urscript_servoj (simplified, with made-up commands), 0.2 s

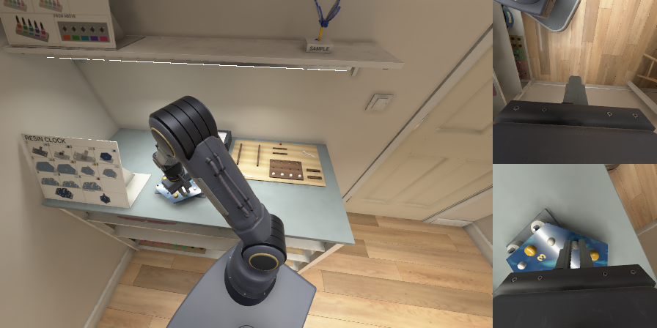R joints -28 40 -38 102 4 44 -3, 465 -216 55, 0 0 -100, 5 100 0, 13. L joints 61 -33 12 120 -6 76 -21, 170 381 251, 1 0 -100, -48 88 -1, 0. Torso joints 535. Base. Head -54 49. Camera 16 -62 686, 39 -53 -75, -81 -59 0
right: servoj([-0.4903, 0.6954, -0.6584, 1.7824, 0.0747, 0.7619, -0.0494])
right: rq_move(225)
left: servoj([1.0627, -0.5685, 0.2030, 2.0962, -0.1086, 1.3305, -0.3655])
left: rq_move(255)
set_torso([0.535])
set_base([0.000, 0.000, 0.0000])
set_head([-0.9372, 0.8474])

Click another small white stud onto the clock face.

right: servoj([-0.4844, 0.7015, -0.6543, 1.7832, 0.0780, 0.7541, -0.0529])
right: rq_move(255)
left: servoj([1.0627, -0.5687, 0.2048, 2.0932, -0.1084, 1.3340, -0.3643])
set_head([-0.9348, 0.8474])
